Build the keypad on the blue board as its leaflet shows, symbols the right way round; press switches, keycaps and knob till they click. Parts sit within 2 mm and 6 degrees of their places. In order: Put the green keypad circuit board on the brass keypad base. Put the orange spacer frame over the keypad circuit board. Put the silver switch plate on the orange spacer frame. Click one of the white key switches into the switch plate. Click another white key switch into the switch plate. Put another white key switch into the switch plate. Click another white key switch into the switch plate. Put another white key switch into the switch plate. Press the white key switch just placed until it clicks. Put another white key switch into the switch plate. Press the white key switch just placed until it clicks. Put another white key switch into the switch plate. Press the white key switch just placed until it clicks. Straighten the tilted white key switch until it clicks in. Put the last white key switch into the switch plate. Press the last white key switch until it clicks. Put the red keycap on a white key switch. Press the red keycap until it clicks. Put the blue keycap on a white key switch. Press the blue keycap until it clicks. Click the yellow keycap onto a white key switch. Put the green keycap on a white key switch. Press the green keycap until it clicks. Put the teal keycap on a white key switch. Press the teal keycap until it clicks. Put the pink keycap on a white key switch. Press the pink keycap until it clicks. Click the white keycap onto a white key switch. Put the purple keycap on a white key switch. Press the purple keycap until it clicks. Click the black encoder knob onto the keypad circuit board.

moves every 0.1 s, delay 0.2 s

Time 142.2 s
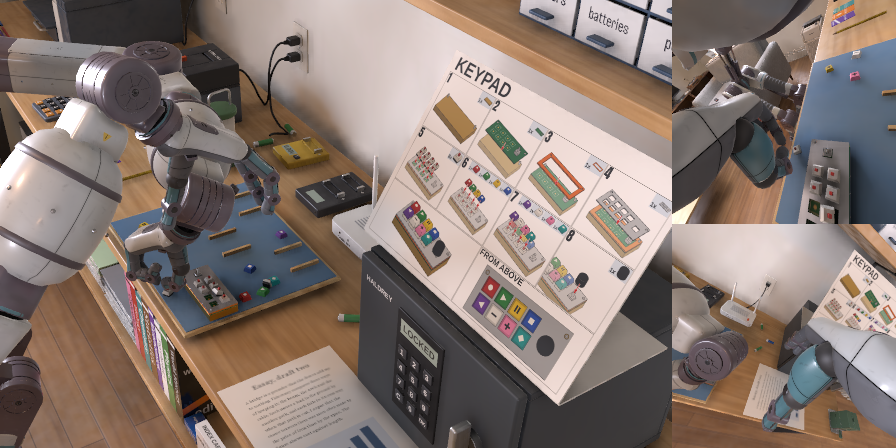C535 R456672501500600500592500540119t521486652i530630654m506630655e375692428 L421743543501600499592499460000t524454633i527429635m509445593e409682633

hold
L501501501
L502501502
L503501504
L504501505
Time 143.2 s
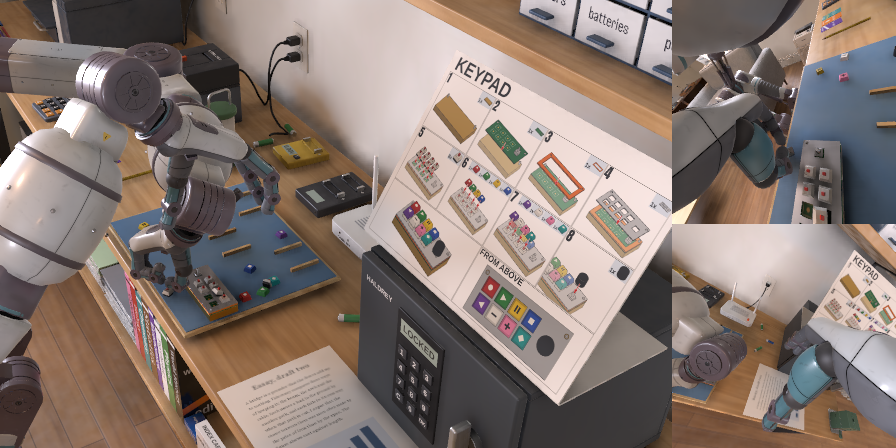C535 R456672501500600500592500540119t521486652i530630654m506630655e375692428 L422745546500600500590500457000t524454633i527429635m509445593e409683634

L500506500
L500504500e500499500
L500503500e500498500
hold
hold
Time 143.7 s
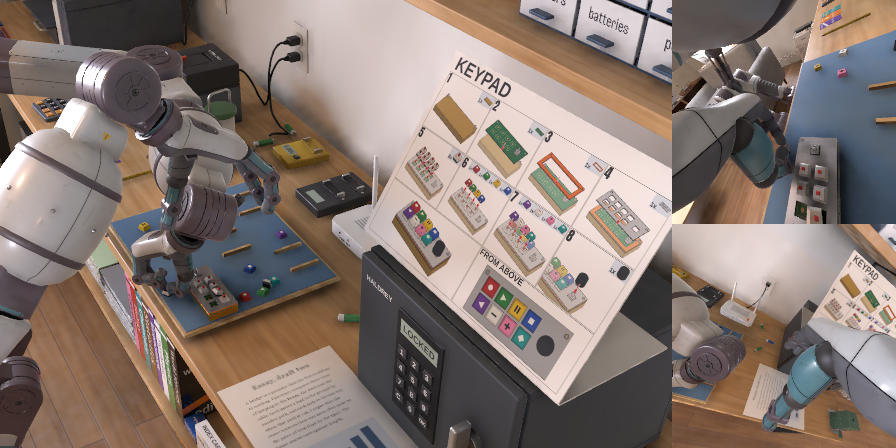C535 R456672501500600500592500540119t521486652i530630654m506630655e375692428 L423748547500600500590500457000t524454633i527429635m509445593e409684634

hold
Lt500499500
L500500500t500496500
hold
Lt500496500
Lt500500499i500502499
Lt500499499i501504498m500501497
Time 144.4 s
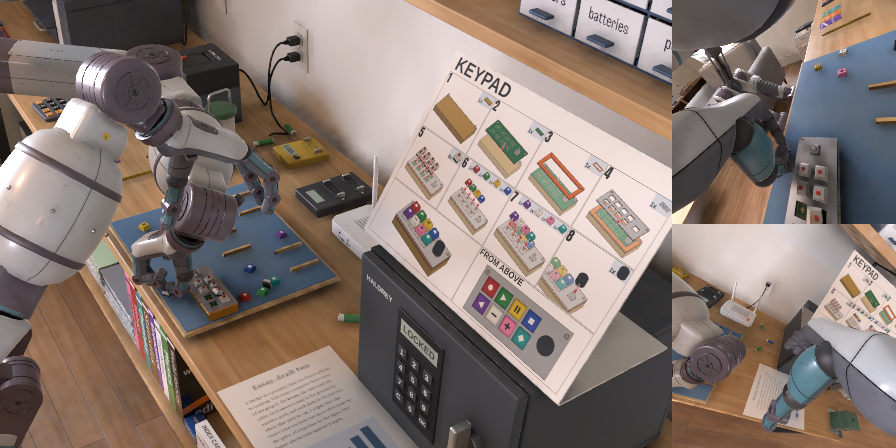C535 R456672501500600500592500540119t521486652i530630654m506630655e375692428 L423748547500600500590500457000t524451633i527429636m509445593e409684634

L500500500m500501496
hold
L500498500m500500496
L500497500t500498499i500502500m500500496
L502496500500498500500m500500496
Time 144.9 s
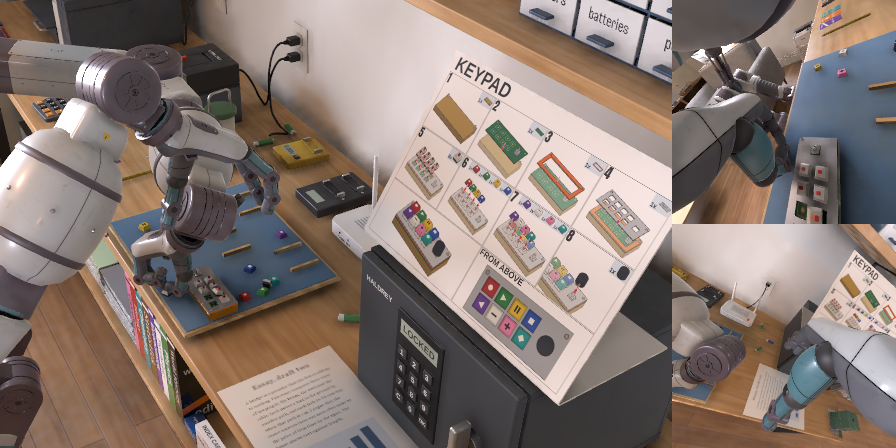C535 R456672501500600500592500540119t521486652i530630654m506630655e375692428 L423747547500600500590500457000t524451632i528432634m509446589e409684634

L504495499500494500500t500497499i500503499m500500496
L507492497500489500500t500498499i500502499m500500496
L511490496500484500500m500499498e500496504
L515488494500479500500e500495505
L518487493500474500500e500497507
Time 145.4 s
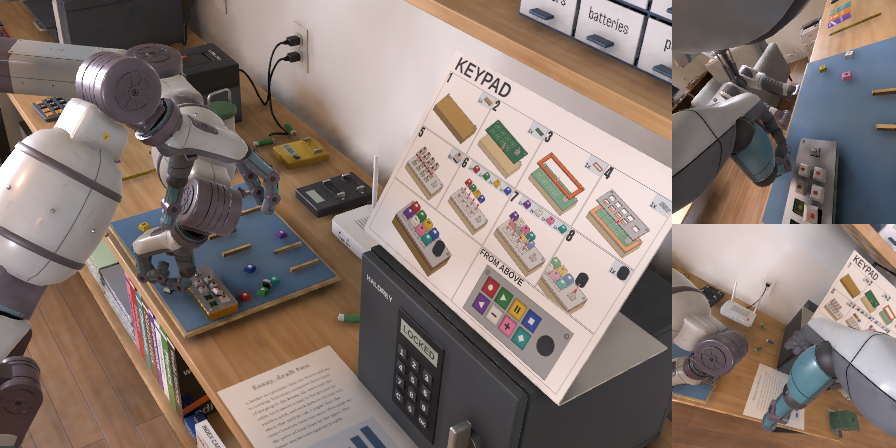C535 R456672501500600500592500540119t521486652i530630654m506630655e375692428 L424745546500600500594500465000t524451633i527432635m509446583e409684634

L519488492499472499500e500498510
L519489493499471499500t501497499i501503499m500500499e500498512
L519492493499471499500m500500498e500500512
L520496493499471499500t501496498i501504498m500499497e500500513
L518500492499473500500t500495498
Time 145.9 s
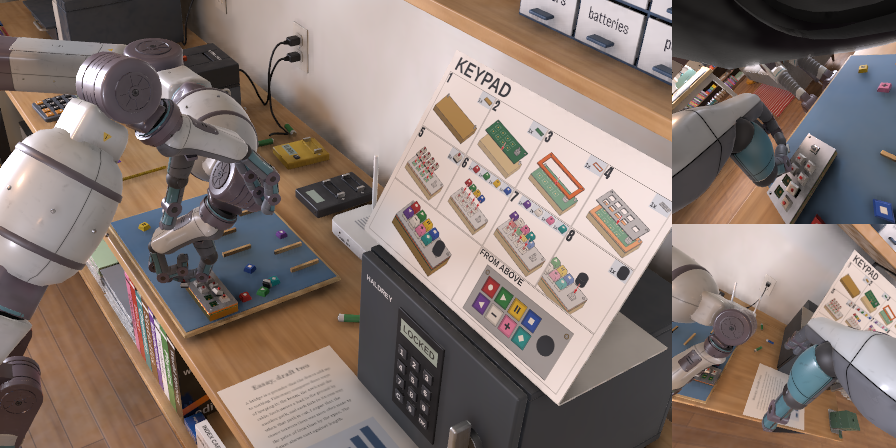C535 R456672501500600500592500540119t521486652i530630654m506630655e375692428 L433738542501600501599499512000t524451633i528432635m509445582e409681637

L516501494500476500500
L513503495500481499500i500504498m500500499
L509505496499486499500
L504505498499492499500i501505498
L502504500i501504498e499500505
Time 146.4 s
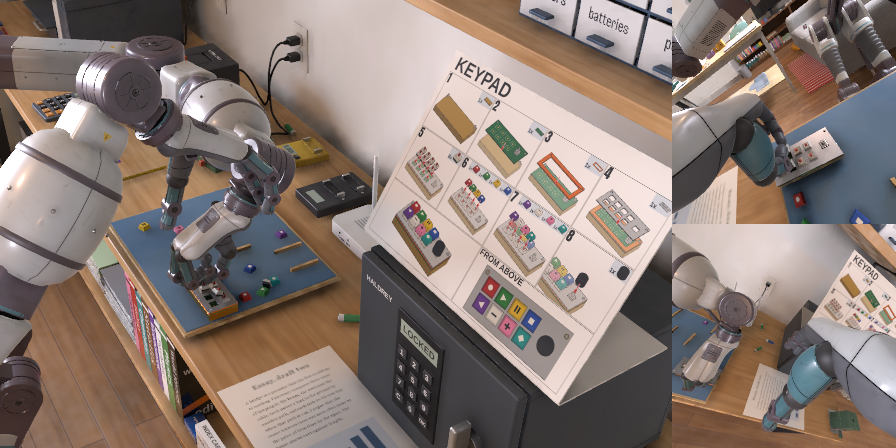C535 R456672501500600500592500540119t521486652i530630654m506630655e375692428 L443738538501600502583498555000t524451633i528432635m509444579e409682642

Lt501496498e500497502
L500501500499500500500t500498499i500502499m500500501
Lm500501503
L500500500m500501504
hold
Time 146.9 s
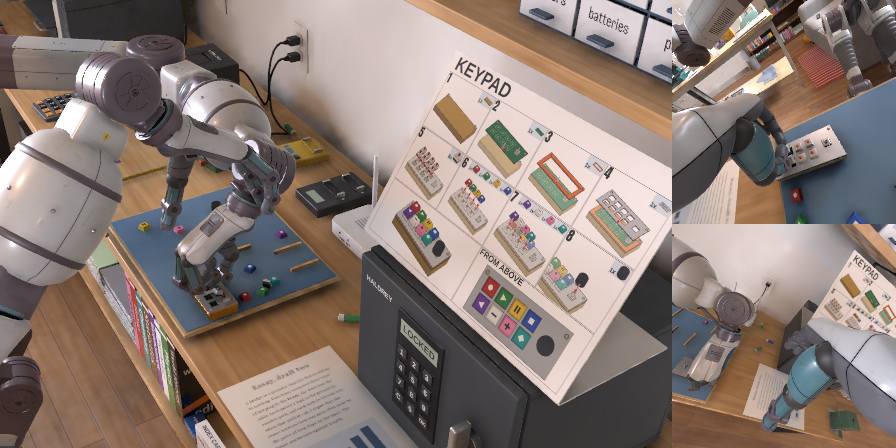C535 R456672501500600500592500540119t521486652i530630654m506630655e375692428 L444739538502600501579498561000t524451633i528432635m509444579e409682644

L500501500501500500500
L500502501
L500503501
L501504501
L501505500
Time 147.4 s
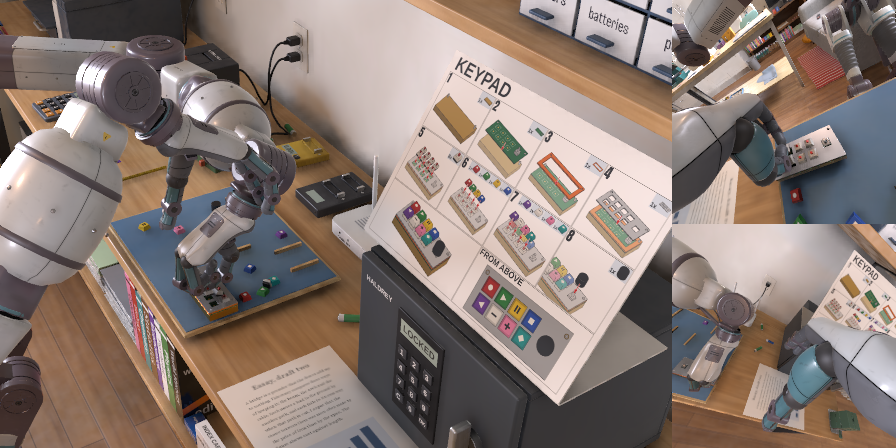C535 R456672501500600500592500540119t521486652i530630654m506630655e375692428 L444740538501600502579498561000t524451633i527432635m509445583e409683644

L500505500
L500504500
L500502500
L500501500
hold
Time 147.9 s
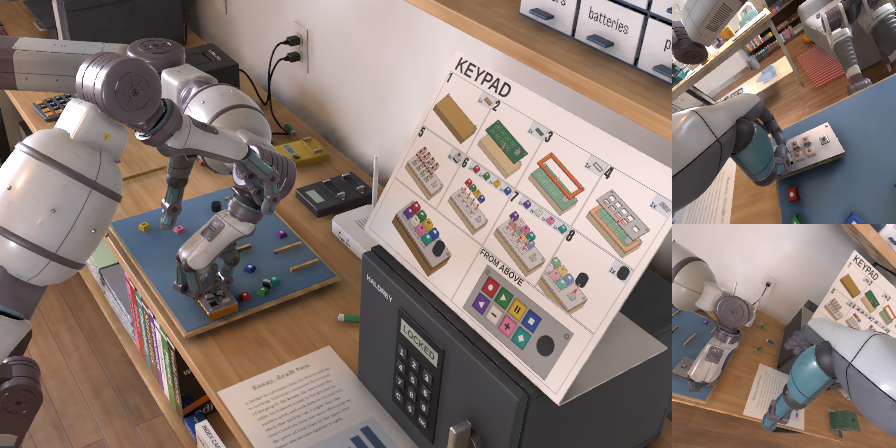C535 R456672501500600500592500540119t521486652i530630654m506630655e375692428 L444742538501600502579498561000t524451633i527432635m509445583e409684644

hold
L500500500t500499499i500501499
Lt500500501i500501500
L500498500t500501500i500499500
L500497500
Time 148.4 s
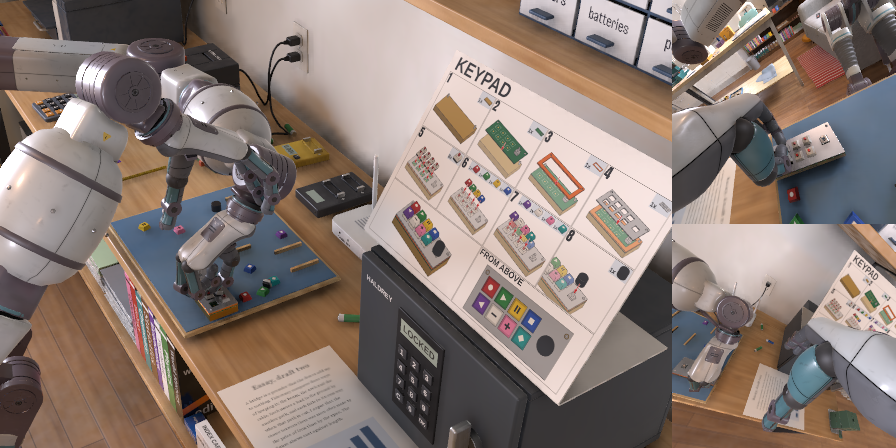C535 R456672501500600500592500540119t521486652i530630654m506630655e375692428 L444742538502600502579498561000t524451633i527432635m509445583e409684644

L498498498501500498500t500504500i500497500m500500503
L495499496502500497500t500507500i499493500m500501506
L491499493503500496500t500510500i499491500m500500507
L489500492504500495500t500508500i499492500m499500506e501488496
L492501494503500496500m499500504e500489499
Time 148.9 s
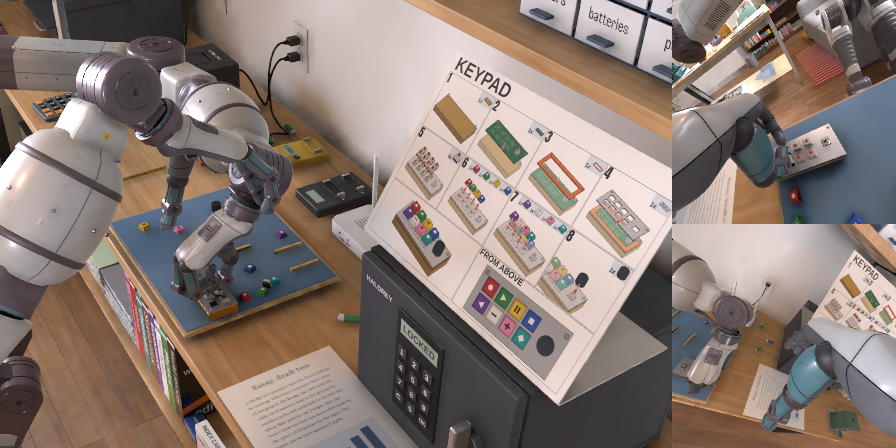C535 R456672501500600500592500540119t521486652i530630654m506630655e375692428 L443741537504600503579495561000t524455634i527429635m509446586e409683643

L497501497501500498500
L500503499m500500502
L500504500
L500506500
L500507500
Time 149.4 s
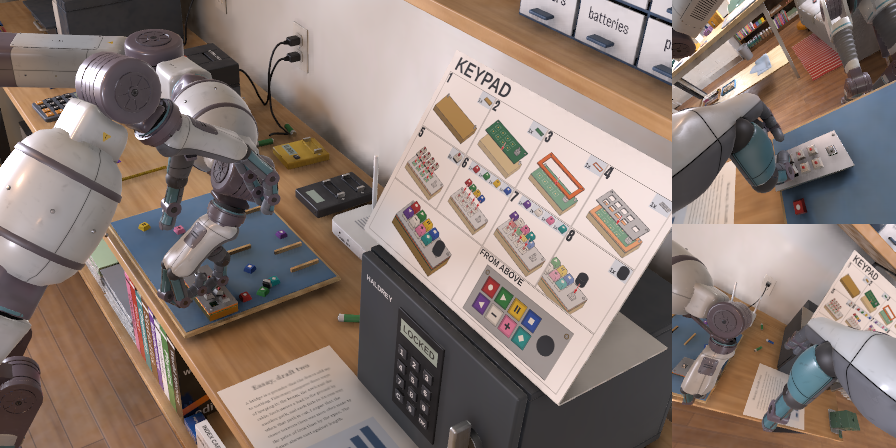C535 R456672501500600500592500540119t521486652i530630654m506630655e375692428 L440742535509599507578488561009t524462633i526421635m508446592e409679642

L500509500
L500512500
L500512500t501501502
L500512500
hold
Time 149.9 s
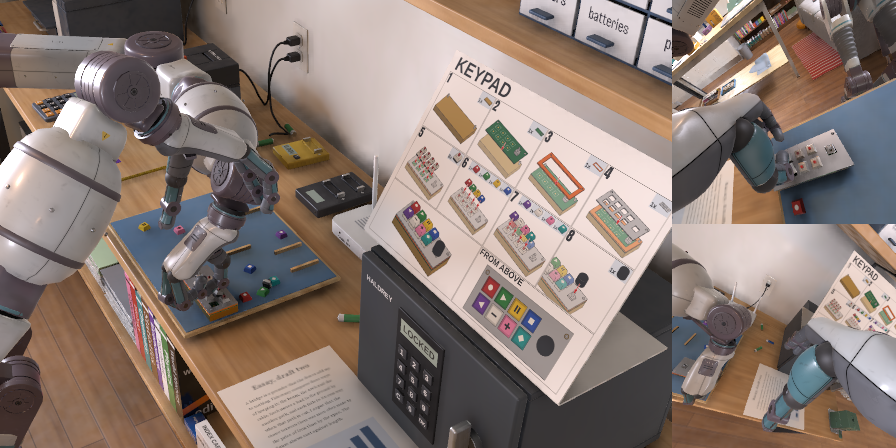C535 R455671501500600500592500540119t521486652i530630654m506630655e375692428 L440743535510599508578487561008t523462631i526421635m508446593e409680642

L499512499t502501504
Lt502501505
Lt502502506
Lt501501504i500502500
L500508500t501498503i501505500
L500503500i500505500
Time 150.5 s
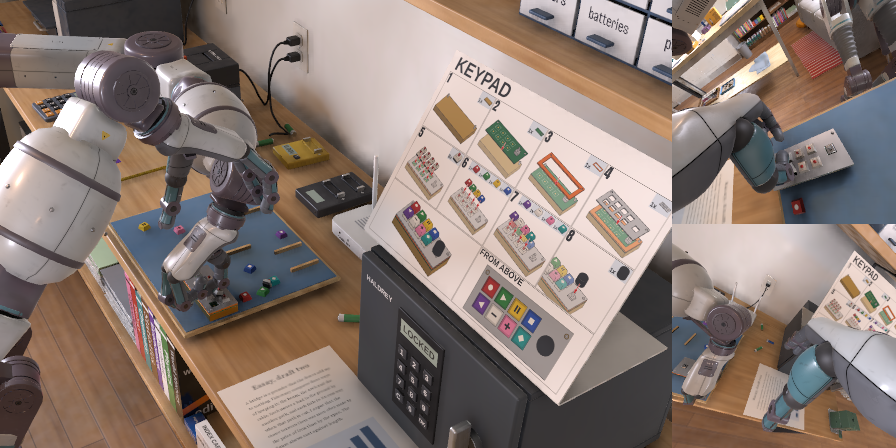C535 R455671501500600500592500540119t521486652i530630654m506630655e375692428 L440743535511599508578487561009t524463631i526421635m508446593e409680642

L500499500t500497502i500504500
L499496500t500497501e500496501
L499495500t500497500
L501495500t500496500
L505496501499500502500t501499499i501503499m500500499
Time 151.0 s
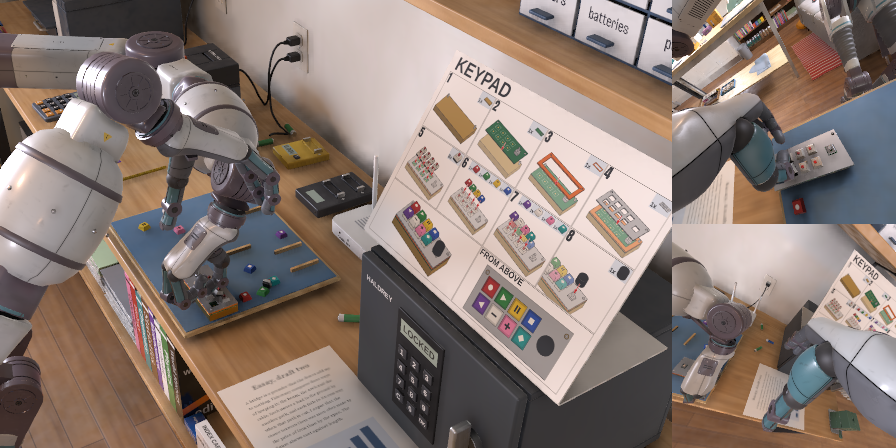C535 R456672501500600500592500540119t521486652i530630654m506630655e375692428 L440742535510599508579488561004t524461633i527426635m508446593e409680642

L511495502497500503500t500500501i500501500m500499500
L518495504495500505500t501500500m500499500
L521496505495500507500t500499500m500500501
L516498503497500505500t500498500i500499500
L507500501499500502500
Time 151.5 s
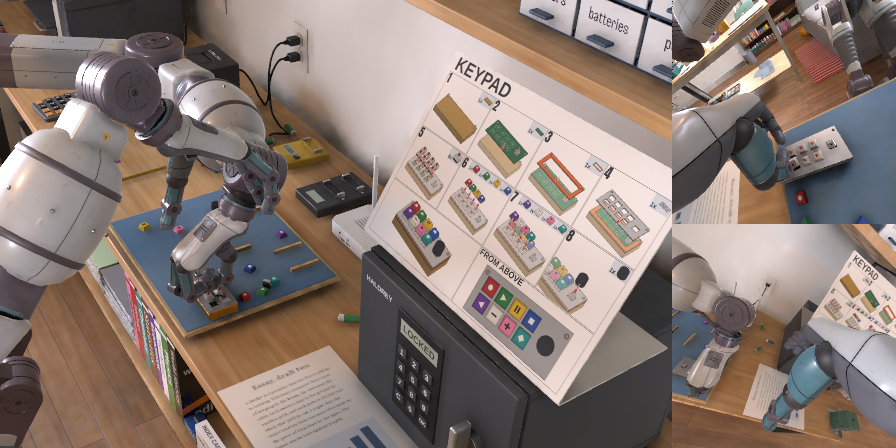C535 R456672501500600500592500540119t521486652i530630654m506630655e375692428 L446739536504600502579496561002t524458633i527427635m508445593e409683641

L502499500
L500499500500500500500
L500500500
hold
hold
